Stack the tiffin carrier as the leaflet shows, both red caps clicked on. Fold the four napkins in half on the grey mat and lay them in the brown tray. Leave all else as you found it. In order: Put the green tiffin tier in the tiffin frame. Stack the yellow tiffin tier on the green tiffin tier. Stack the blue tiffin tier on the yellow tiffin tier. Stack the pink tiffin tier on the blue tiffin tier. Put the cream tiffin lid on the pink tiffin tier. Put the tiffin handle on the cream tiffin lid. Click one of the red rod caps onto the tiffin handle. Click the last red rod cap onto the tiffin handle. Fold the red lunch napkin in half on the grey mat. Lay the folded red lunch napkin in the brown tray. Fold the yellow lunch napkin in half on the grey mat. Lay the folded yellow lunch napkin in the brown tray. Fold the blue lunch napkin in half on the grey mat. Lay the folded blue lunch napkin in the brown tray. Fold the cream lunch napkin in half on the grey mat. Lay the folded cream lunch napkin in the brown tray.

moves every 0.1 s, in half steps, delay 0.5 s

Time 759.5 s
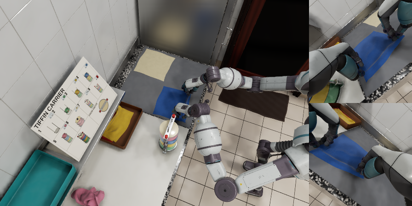C559 R564865490500600500403500523000t516561650i531563654m506577653e685869510 L547868445500600500584500445017t521461653i530424654m506423654e597838321

hold
hold
hold
hold
hold
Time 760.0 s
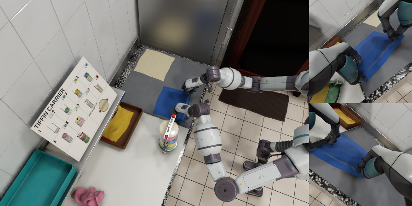C559 R564865490500600500403500523000t516561650i531563654m506577653e685869510 L547868445500600500584500445049t521477653i530407654m506407654e597838321

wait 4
L499502502500502500500
L498504506
L496506511500504500500
L493508513499506502500
L493512514499508502500
L493516513501506503500
L497518508502504501500
L499518502
L500514500
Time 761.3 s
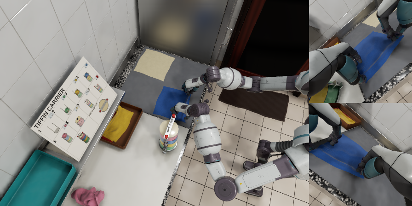C559 R564865490500600500403500523000t516561650i531563654m506577653e685869510 L546869447500600500583500444051t521478653i530407654m506407654e597838322

L500512500
hold
hold
hold
hold
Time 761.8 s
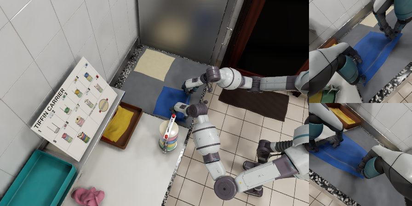C559 R564865490500600500403500523000t516561650i531563654m506577653e685869510 L545873449499600500580501440051t521478653i530407654m506407654e597839323

L500504500
L500506500
L500510500
L500508500
L500510500
L500508500
L500510500
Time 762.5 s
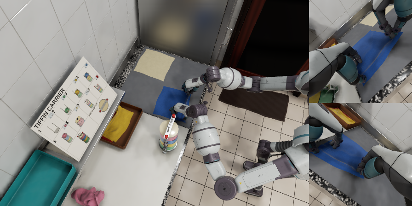C559 R564865490500600500403500523000t516561650i531563654m506577653e685869510 L545875449499600500580501441051t521478653i530407654m506407654e598840323

hold
hold
L498508499500500500500
L498508499498500499500
hold
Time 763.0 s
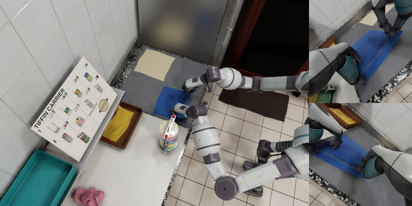C559 R565865490500600500403500523000t516561650i531563654m506577653e685869510 L545876449500600500580501440050t521478653i530407654m506407654e598841323

Lt501500500
hold
L500510500501500498500i500499501m500499501
Lt501500501
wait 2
L498510499t501498500i500502500m500501500
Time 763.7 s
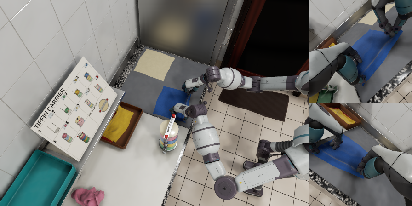C559 R564865490500600500403500523000t516561650i531563654m506577653e685869510 L545876449500600500580500440050t521478653i530407654m506407654e598841324

L501510498t500495500i500506500m500505500
L503508497t500494500
Li500507500m500505500
L503508497t500494499i500508499m500505500
L504510495498500499500t500494499i500509499m500505500
L504508495t500494500i500509499m500505500
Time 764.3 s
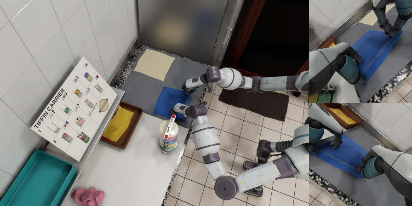C559 R565865490500600500403500523000t516561650i531563654m506577653e685869510 L545876449501600500580500440050t521478654i530407655m506407655e598841324

L506508496t500496500m500505500
L506508496t500496500i500508499m500505500
L504508495t500496500i500507500m500505500
L504508495t500496500m500505500
L504508495t500496500i500508499m500505500
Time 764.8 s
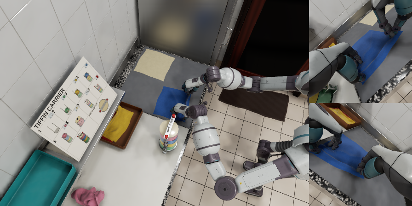C559 R564865490500600500403500523000t516561650i531563654m506577653e685869510 L545876449500600501580500441038t521471653i530410655m506415655e598841323

L506510496t500495500i500511499m500505500
L506508496m500505500
L506508496t500495500i500510499m500505500
L506508496t500495500i500511499m500506500
L506510496t500495500i500511499m500506500
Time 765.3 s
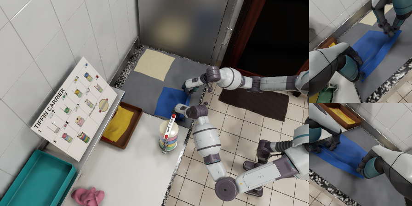C559 R564865490500600500403500523000t516561650i531563654m506577653e685869510 L546876448500600501580500441026t521465653i530415656m506422655e598841322

Lt500495500i499511499m500506500
L503510497t500495500i499513498m500506500
Lt500495500i499514498m500506500
L503508497t500495499i500513497
Lt500494499m500503499
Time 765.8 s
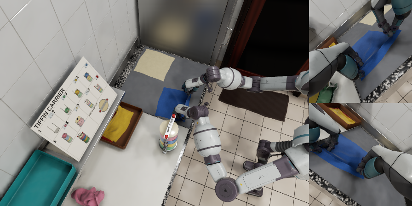C559 R564865490500600500403500523000t516561650i531563654m506577653e685869510 L547875447500600501580500441012t521459653i530422656m506430655e599841322

L503508499t500494498i500507498
Lt501485495i499512496m501506497
Lt502477491i499518493m501509495
Lt503474490i499519492m501510495
Lt503474490
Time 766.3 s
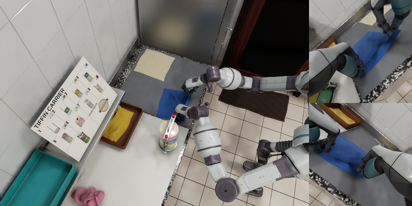C559 R564865490500600500403500523000t516561650i531563654m506577653e685869510 L547875447500600501580500441000t521454654i530433656m506437656e599841321

L500508500
hold
Li494515493
R500500500 L500500500
R500498500 L500488500
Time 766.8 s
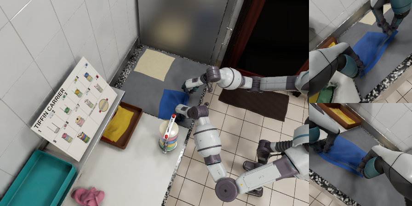C559 R564865490500600500403500523000t516561650i531563654m506577653e685869510 L548876447501600500580500440000t521453654i532436655m506438655e599841321

R500494500 L500476500
R502494501 L500468500
R504494501 L502466501499500502500
R504496501500502500500 L502468501
R502496501 L502474501
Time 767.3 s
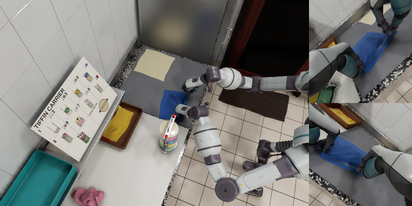C559 R565865490500600500403500523000t516561650i531563654m506577653e685869510 L548875447501600500580499440000t520452653i530436655m505438655e599841322

hold
hold
hold
hold
R501492503 L501492503
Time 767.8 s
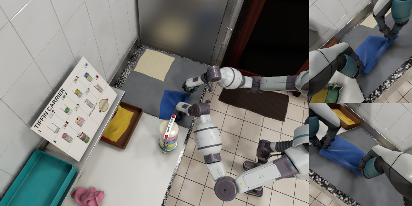C559 R565863490499600500403499523000t516561650i531563654m506577653e685869511 L548867447500600500580500441000t520452653i529436655m505438655e597839322

R505484504 L502482505500498500500
R507470509 L506470508
R511464510499498497500 L509462510500498500500
R514454514 L510454512
R515448516 L512448515500498500500e483478519
R517446519 L514444515
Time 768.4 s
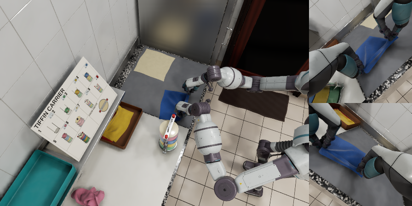C559 R565862491500600500403500523000t516561650i531563654m506577653e685869511 L548866447500600500580500441000t520452653i529436655m505438655e597838322

R517446519500498500500 L515444518500498500500
R519448519 L516448521500498500500
R522448523 L520450522
R525454526 L522452523500498500500
R526454528 L525454526
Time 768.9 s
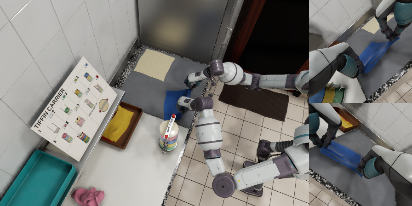C559 R568851494500600500403500523000t516561650i531563654m506577653e682865514 L550855450500600500582500442000t520452653i529436655m505438655e594835326

R527456531 L528456529
R527460531 L529458532
R529462532 L531460532e485478541
R530460534e514470543 L531460532
R529458532t507513494e523456559 L531458532
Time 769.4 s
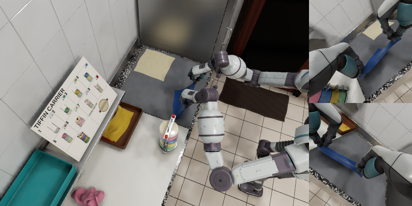C559 R574839499500600500402500522000t516561650i531563654m506577653e681861518 L555842456500600500583500444000t520452653i529436655m505438655e590830333

R528460534e529448568 L531460532
R528466529e531450562 L528464529
R525470526t507510496i498489495m500499500e530452558 L523470525
R517476519t505503499i499494498m500502501e525460543 L517476519
R512482515498500499500t504496501i499498500m500504502e519470530 L512484513
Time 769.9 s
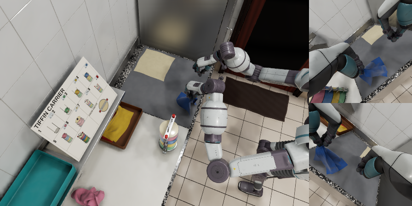C559 R581828507500600500402500522000t516562650i531563654m506576652e682856525 L562831463500600500583500444000t520452653i529436655m505438655e586826343

R506492506t504493502i500501501m500505502e511484517
hold
Ri501501500
hold
hold
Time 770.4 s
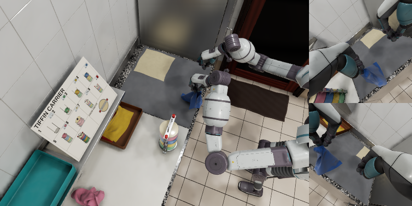C559 R587821514500600500402500522000t516561650i531563654m506577653e689843540 L568823470500600500583500444000t520452653i529436655m505438655e584822352

Rt503494501i500503501m500497500
Rm500495500
Rt502494501i500503501
Rm500495500
Rt501499501m500495500
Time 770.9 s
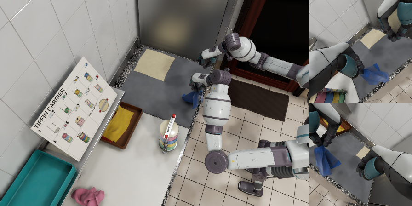C559 R587820514501600500402501522000t517556651i532563654m506581654e691841542 L569823470500600500583500444000t520452653i529436655m505438655e584821354

Ri500499500m500495500
Rt501495501i499499500m500495500
Rt501495501m500495500
Rt501496500m500495500
Rt501499500m500495500
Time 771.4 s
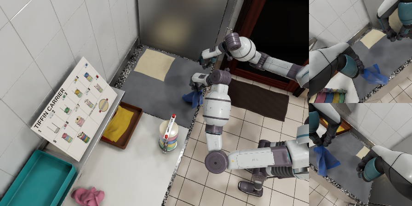C559 R587820514501600500402501522001t519550652i532566655m506575655e691841542 L569823470500600500583500444000t520452653i529436655m505438655e584821354

Rt502505499i499496498m500499499
Rt502514496i499490496m501498498
Rt503522493i499486494m501496497
Rt502517494i499488495
Rt501507497i499494497m500499500
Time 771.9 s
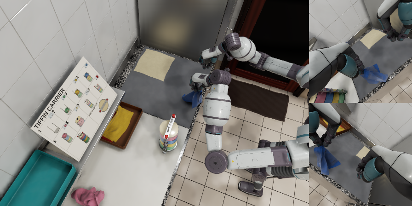C559 R587820514501600500402501522001t520545653i531565655m506568655e691841542 L569823470500600500583500444000t520452653i529436655m505438655e584821354

Rt501499499i500498499m499503501
Rt501497500i501500500m499503502
hold
hold
Rt501504499i499497499m500499499
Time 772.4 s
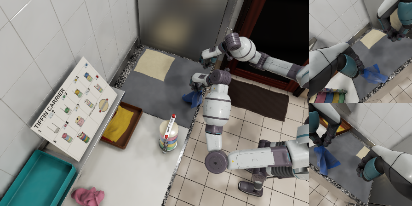C559 R587820514501600500402501522000t520552652i530563654m506564652e691841542 L569823470500600500583500444000t520452653i529436655m505438655e584821354

Rt502513496i499491496m501496498
Rt503520493i498487494m501494497
Rt502512496i499492497m500497499
Rt501502499i499497499m500501500
Rt501495501i500501500m500504501
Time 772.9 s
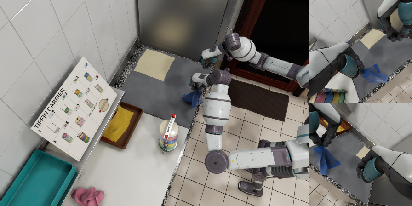C559 R587820514501600500402501522000t521548652i531564655m505567654e691841542 L569823470500600500583500444000t520452653i529436655m505438655e584821354

hold
hold
Rt501503499i500498499m500499500
Rt501512496i500492497m500496499
Rt502520492i499487494m500494497
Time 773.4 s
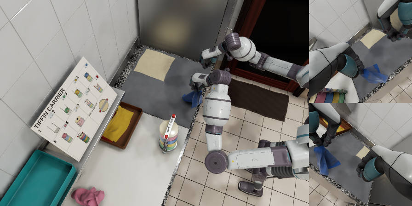C559 R587820514501600500402501522000t520551651i531563654m506564653e691841542 L569823470500600500583500444000t520452653i529436655m505438655e584821354

Rt502514495i499490496m500496498
Rt501505498i499495498m500500499
Rt501497501i499500501m500503502
Rt500495501i500502501m500503502
hold
Rt501500500i500499499
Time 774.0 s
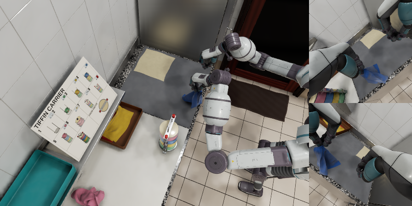C559 R587820514501600500402501522000t520552650i532563654m506564653e691841542 L569823470500600500583500444000t520452653i529436655m505438655e584821354

Rt502507498i499495498m500498499
R501506496497502501500t501500500i499503500m500505500e509502503
R505512493493504502500t501482502i501520502m500520501e518502509
R507522487488508504500t500469502i501532502m500527501e532504511
R508530484483510507500t500470501i500530500m500520500e537518505
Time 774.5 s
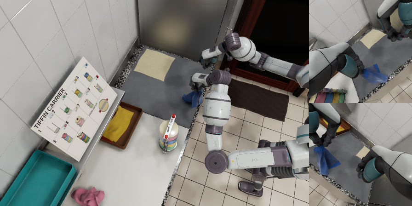C559 R587820514501600500402501522000t520548651i531564655m506567654e691841542 L569823470500600500583500444000t520452653i529436655m505438655e584821354

R510538478478512509500t500482500i499519499m500515500
R513544475473514510500
R512544472473516510500 L500498500
R511544470473516510500t501500501i499500500m500502500
R509538469475516510500
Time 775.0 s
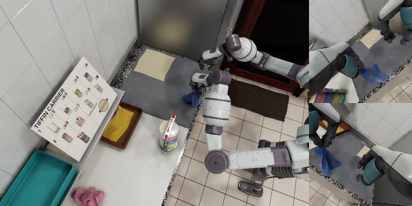C559 R588823512498600494403500525038t521529653i532586656m506587655e694842544 L569823470500600500583500444000t520452653i529436655m505438655e584822354

R507532469477518511500
R504524472478520513500
R502522471480520514500
R502518471480520514500
R503518469480522514500
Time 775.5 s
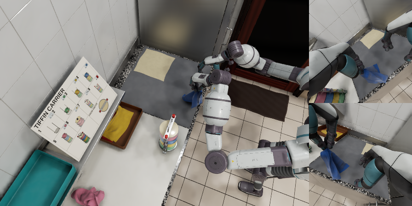C559 R590833505488595473407499538061t521517653i530599655m506598655e704854539 L569823470500600500583500444000t520452653i529436655m505438655e584821354

R501518468480522514500
R499518468480522514500
R499516466482520515500
R501518467482520515500
R500516470483520513500
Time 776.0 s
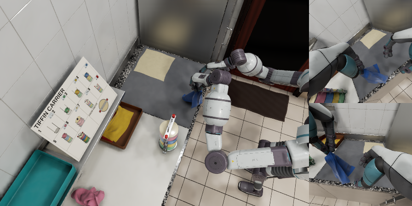C559 R591838497471587459415497553060t521518654i530598655m506598655e713867529 L569823470500600500583500444000t520452653i529436655m505438655e584821354

R501514475483518511500
R499510478488512509500
R501510485492508506500
R501504492497506503500
hold
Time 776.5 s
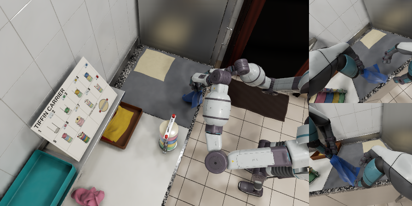C559 R590842488453574452427498568060t521518654i530598655m506598655e719880514 L569823470500600500583500444000t520452653i529436655m505438655e584821354

R498500499
hold
hold
R497506497
R494514494
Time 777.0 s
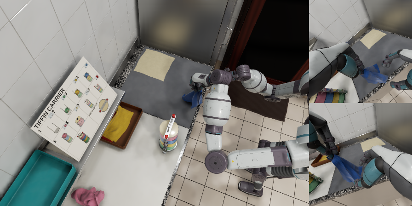C559 R590844484444567451434500575060t521518654i530598655m506598655e723886503 L569823471500600500583500444000t520452653i529436655m505438655e584821354

R490524488
R485532484497500501500
R480538480
R478542479
R480540480
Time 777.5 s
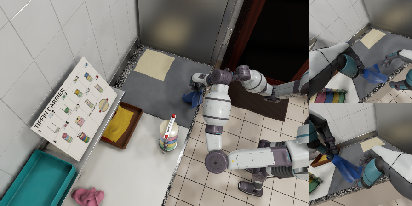C559 R589845484445567451434500575060t521518654i530598655m506598655e723886502 L569823471500600500583500444000t520452653i529436655m505438655e584821354

R483536483
R486528486
R489520490
hold
hold
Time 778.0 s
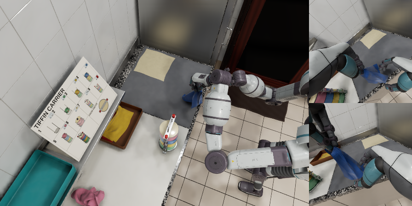C559 R585854480444567450434500575060t521518654i530598655m506598655e724889497 L569823470500600500583500444000t520452653i529436655m505438655e584821354

hold
hold
Rt500504500i500496500m500496500
Rt500506500i500495500m500495500
Ri500495500m500495500
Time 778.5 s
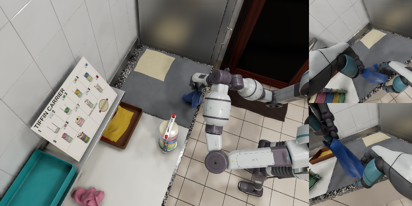C559 R582859477444567450434500575060t521518654i530598655m506598655e724891493 L569823470500600500583500444000t520452653i529436655m505438655e584821354

Rt500505500i500494500m500495500
Rt500505500i500494500m500495500
Ri500494500m500495500
Rt500505500i500494500m500495500
Rt500505500i500494500m500495500
Rt500505500i500494500m500495500
Rt500506500i500494500m500495500
